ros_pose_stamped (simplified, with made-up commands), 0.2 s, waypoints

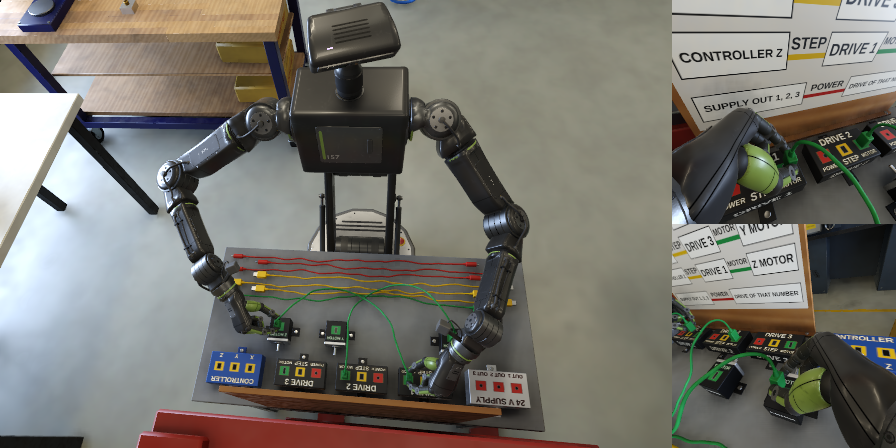R 505 -187 84, -3 76 -65, 100 4 0, 4, tips 19 35 124, 15 63 126, 6 45 62, -10 43 55, -22 42 50. L 617 171 79, -4 -65 -76, -100 6 1, 6, tips 16 -32 123, 16 -60 125, 6 -45 62, -10 -44 55, -22 -42 50. Base. Camera 756 77 1137, -46 -10 -88, -8 99 -8
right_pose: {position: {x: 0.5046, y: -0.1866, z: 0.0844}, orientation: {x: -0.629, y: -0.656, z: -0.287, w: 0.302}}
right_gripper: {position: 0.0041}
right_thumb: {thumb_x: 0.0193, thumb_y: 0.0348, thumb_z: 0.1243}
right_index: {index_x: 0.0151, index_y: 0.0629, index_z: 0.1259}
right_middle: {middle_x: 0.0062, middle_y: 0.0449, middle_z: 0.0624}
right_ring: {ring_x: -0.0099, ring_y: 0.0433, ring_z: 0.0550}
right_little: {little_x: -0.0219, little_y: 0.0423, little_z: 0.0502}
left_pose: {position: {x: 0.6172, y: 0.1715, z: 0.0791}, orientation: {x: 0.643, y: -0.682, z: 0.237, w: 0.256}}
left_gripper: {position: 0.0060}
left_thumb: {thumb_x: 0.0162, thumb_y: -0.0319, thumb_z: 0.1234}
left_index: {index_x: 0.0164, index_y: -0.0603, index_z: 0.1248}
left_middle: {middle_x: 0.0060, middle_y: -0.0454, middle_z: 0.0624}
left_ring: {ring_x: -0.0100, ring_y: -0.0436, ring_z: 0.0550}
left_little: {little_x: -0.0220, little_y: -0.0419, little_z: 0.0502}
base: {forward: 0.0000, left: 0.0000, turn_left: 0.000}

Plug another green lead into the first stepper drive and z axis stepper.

right_pose: {position: {x: 0.5047, y: -0.1867, z: 0.0845}, orientation: {x: -0.629, y: -0.656, z: -0.288, w: 0.302}}
right_gripper: {position: 0.0000}
right_thumb: {thumb_x: 0.0173, thumb_y: 0.0508, thumb_z: 0.1183}
right_index: {index_x: 0.0183, index_y: 0.0450, index_z: 0.1203}
right_middle: {middle_x: 0.0061, middle_y: 0.0451, middle_z: 0.0627}
right_ring: {ring_x: -0.0099, ring_y: 0.0433, ring_z: 0.0560}
right_little: {little_x: -0.0215, little_y: 0.0423, little_z: 0.0503}
left_pose: {position: {x: 0.6171, y: 0.1715, z: 0.0791}, orientation: {x: 0.643, y: -0.682, z: 0.237, w: 0.256}}
left_gripper: {position: 0.0000}
left_thumb: {thumb_x: 0.0181, thumb_y: -0.0466, thumb_z: 0.1186}
left_index: {index_x: 0.0185, index_y: -0.0451, index_z: 0.1190}
left_middle: {middle_x: 0.0060, middle_y: -0.0454, middle_z: 0.0626}
left_ring: {ring_x: -0.0102, ring_y: -0.0439, ring_z: 0.0545}
left_little: {little_x: -0.0215, little_y: -0.0415, little_z: 0.0506}
